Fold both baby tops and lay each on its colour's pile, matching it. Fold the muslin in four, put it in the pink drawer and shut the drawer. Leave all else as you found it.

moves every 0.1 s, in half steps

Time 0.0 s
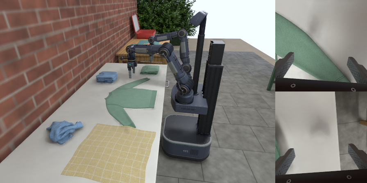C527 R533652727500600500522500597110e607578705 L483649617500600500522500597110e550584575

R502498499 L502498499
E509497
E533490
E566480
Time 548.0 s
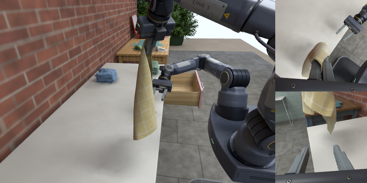C527 R522617455464531412407500538050e610597546 L508542408480586546592500539002e578518336

R502494498500510500500 L492498502500468500500
R503494495500510500500 L493498504500468502500
R503494493500512500500 L493500504500468502500
R501494496500512500500 L493500504500468500500
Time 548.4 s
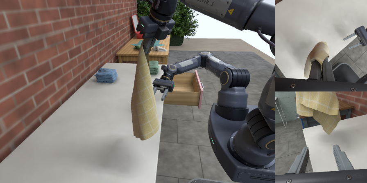C527 R522616454457531415411500545050e612594547 L506542409469586540580500560002e580517337

R501494496500512500500 L492498502500468500500
R501494496500512502500 L492500502500468500500
R501494494500512502500 L493500504500470500500
R501494494500512500500 L493500504500468500500
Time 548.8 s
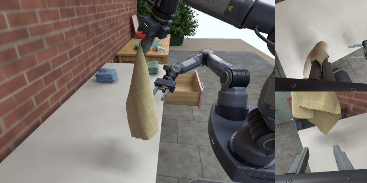C527 R522615453450531419415499552050e614590547 L504542410462586533566500575002e580517339

R499492494500512500500 L491500504500468500500
R500492492500512500500 L493502504500468500500
R500494492500512500500 L493502504500468500500
R500494492500512500500 L493502504500468502500
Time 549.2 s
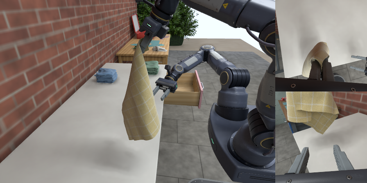C527 R521614452443531424420500560050e614583546 L501543411456587523546500589002e578516342

R500494492500512500500 L493500504500468502500
R500492492500512500500 L492500502500468500500
R502492491500512500500 L493500504500468500500
R502492491500512500500 L493500504500468500500
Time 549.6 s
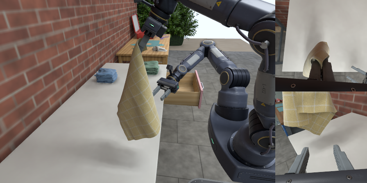C527 R521613450436531430426500567050e613574544 L499543412451586511521500598002e574516346

R502492491500512500500 L495502503500468500500
R500494492500512500500 L492500502500468500500
R502492491500512502500 L493500504500468500500
R502492491500514500500 L493500504500468500500
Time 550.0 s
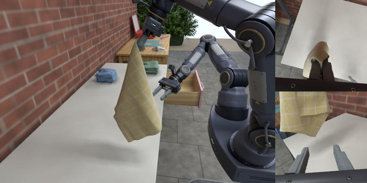C527 R521611449430530436433500574050e611565541 L497544413450587499497500600002e570517352

R502492489500514500500 L495502503500468500500
R502494489502512500500 L492502502500468502500
R502494489500512500500 L493500504500468502500
R502492491500512500500 L495500503500470500500
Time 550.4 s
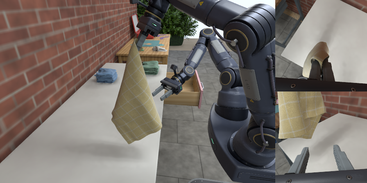C527 R521610447424531443440500580050e607555536 L495544414451586487474500597002e567518359

R504492491500512500500 L495500503500472500500e476512533
R504494491500510500500 L495502503500476500500
R502496491500508500500 L496500501500482500500
R501496496502506502500 L500498500500486500500
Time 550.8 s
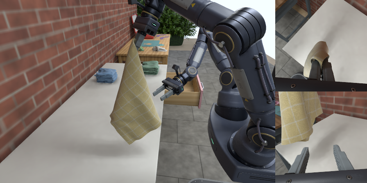C527 R521609446420531448446500584050e604549532 L494544415454587480459500591002e563520366

hold
R502498498500500500500
hold
hold
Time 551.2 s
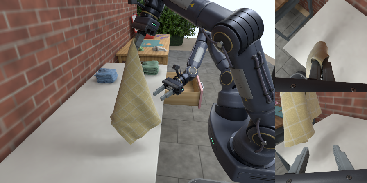C527 R521609446420531449446500584050e603548531 L494544415455587479457500590002e562520367

hold
L502500498
R503498495 L501500496
hold
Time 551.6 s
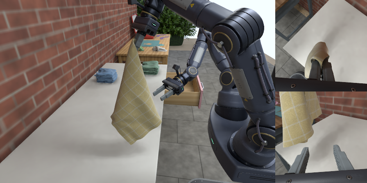C527 R521609446420531449446500584050e603548531 L494544415455587479457500590002e562520367

hold
hold
hold
hold
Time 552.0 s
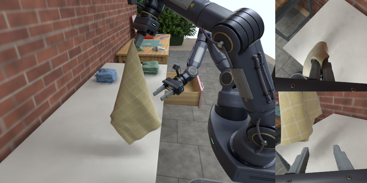C527 R521609446420531449446500584050e603547531 L494544415455587479457500590002e562520367

hold
hold
hold
hold
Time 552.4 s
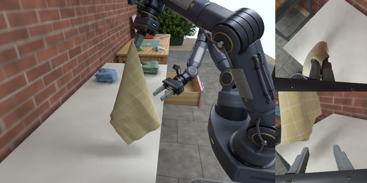C527 R521609446420531449446500584050e603547531 L494544415455587479457500590002e562520367

hold
hold
hold
hold
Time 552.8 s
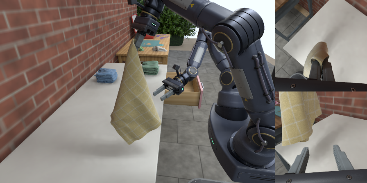C527 R521609446420531449446500584050e603547531 L494544415455587479457500590002e562520367

hold
hold
hold
hold
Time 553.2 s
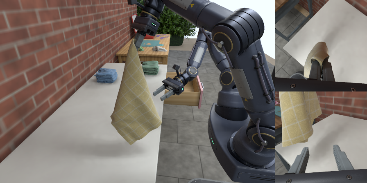C527 R521609446420531449446500584050e603547531 L494544415455587479457500590002e562520367

hold
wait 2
L500498498496506501500
L498498498494514499500
L494498501491520498500
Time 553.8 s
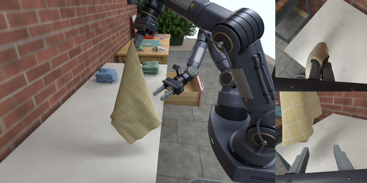C527 R521609446420531449446500584050e603547531 L493544415454586479463503593002e562520367

L493498504489526498500
R500500500 L491498504487528498500
L490496502487528498500
L488496502487530498500
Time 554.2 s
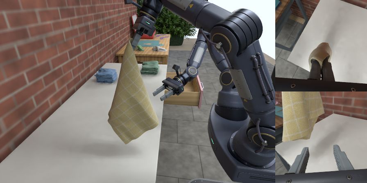C527 R521609446420531449446500584050e603548531 L490544416451585481483512598002e562521367

L491498504487530498500
L491498504488528500500
L491498504488528500500
L491496504487528498500
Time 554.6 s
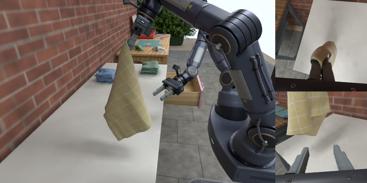C527 R521609446420531449446500584050e603548531 L488544417448584484502520598002e561521366

L491496504485530499500
R502500498500502500500 L491498504485528499500
L490498502486528501500
R502498498500502500500 L490496502486528501500
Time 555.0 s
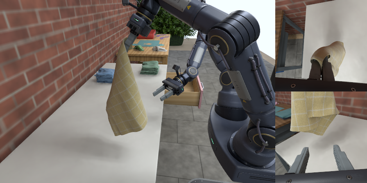C527 R521609446419531450447500585050e602547530 L485544419445583486525532592002e560521366

L492496502486528501500
R504498499500502500500 L493498504486526501500
L491496504486528501500
L491496504486528501500
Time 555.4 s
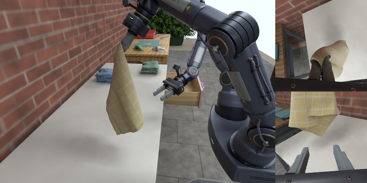C527 R521609446419531450448500585050e602547530 L483543420443581489541540582002e559522366

R502500498500502500500 L491498504486528501500
L491498504484526501500
R502498498500502500500 L490496502484526501500e487508498
R500498498500504500500 L491496504484528501500
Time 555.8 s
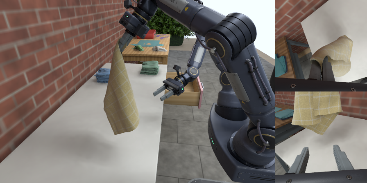C527 R521609446418531452449500586050e601546529 L480543421440580491557550565002e558523366

R500500498500506500500 L490498502484528501500
R500502498 L491498504484526503500
R500502498502504500500 L491498504484526503500
R498502498502506500500 L491498504484526503500
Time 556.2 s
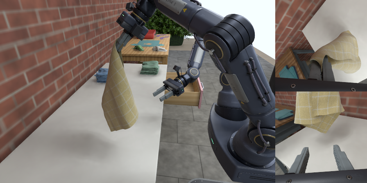C527 R521610446416531455452500588050e599545528 L478543422438578494568557546002e557523365

R499504496500506500500 L490496502484526503500
R499506496500506500500 L491496504482526504500
R497504496500506502500 L491496504482526504500
R497504496500506500500 L491496504482526504500
